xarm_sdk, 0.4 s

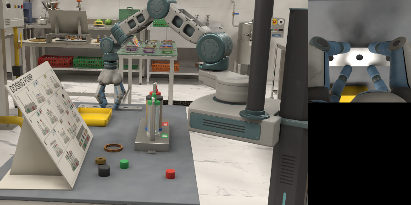R 651 -69 22, 0 0 -100, -95 30 0, 57, tips 0 -38 155, 37 0 156, 0 38 156, -38 0 156. Base. Camera -407 1343 463, 49 -84 -24, -86 -51 3
arm.set_servo_cartesian([651.4, -69.3, 22.2, -179.9, 0.2, -107.3])
arm.set_gripper_position(300)
arm.move_thumb(0.0, -38.0, 155.3)
arm.move_index(37.4, 0.0, 155.6)
arm.move_middle(0.0, 37.6, 155.6)
arm.move_ring(-37.6, 0.0, 155.7)
base.move(0.0, 0.0, 0.0)

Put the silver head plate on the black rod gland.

arm.set_servo_cartesian([650.4, -69.0, 27.8, -179.9, 0.2, -107.3])
arm.set_gripper_position(218)
arm.move_thumb(0.0, -13.0, 145.3)
arm.move_index(-1.6, 0.0, 136.6)
arm.move_middle(0.0, -0.9, 136.6)
arm.move_ring(0.9, 0.0, 136.7)
base.move(0.1, 0.0, 0.0)
